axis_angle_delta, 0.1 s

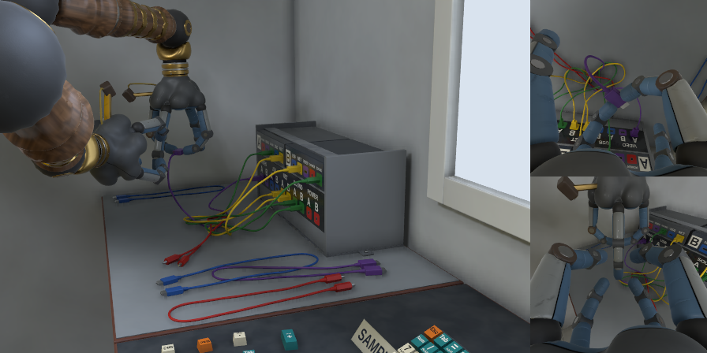R 544 85 1006, 54 82 -17, 53 -49 -70, 55, tips 0 -37 179, 37 0 179, 0 37 179, -37 0 179. L 630 216 965, 0 0 -100, -83 55 0, 14, tips 0 17 161, 116 0 177, 0 -17 161, -115 0 177. Base. Camera 459 -1057 1209, 27 93 -23, 96 -29 -3

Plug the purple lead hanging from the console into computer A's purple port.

right position: 3.8 5.7 0.0; rotation: -0.13 -0.33 -0.94 0.3; gripper: 5.2; thumb: 0.0 0.3 0.0; index: -0.3 0.0 0.0; middle: 0.0 -0.2 0.0; ring: 0.3 0.0 0.0
left position: 0.1 0.1 0.0; rotation: -0.87 0.49 0.11 0.1; gripper: 0.0; thumb: 0.0 -0.5 -0.3; index: 0.0 0.0 0.0; middle: 0.0 0.9 -0.6; ring: 0.0 0.0 0.0
base: 0.0 0.0 0.0
